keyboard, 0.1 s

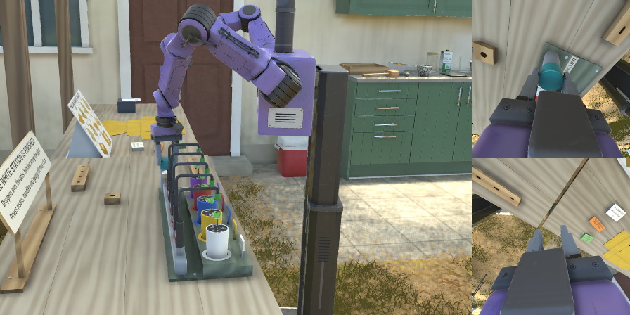R -253 369 2143, 0 100 0, -83 0 56, 38. L -222 509 1687, 0 100 -1, 92 0 38, 47. Base. Camera 626, 1 28 96, 100 -2 0

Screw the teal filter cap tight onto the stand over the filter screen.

L> e13 x3
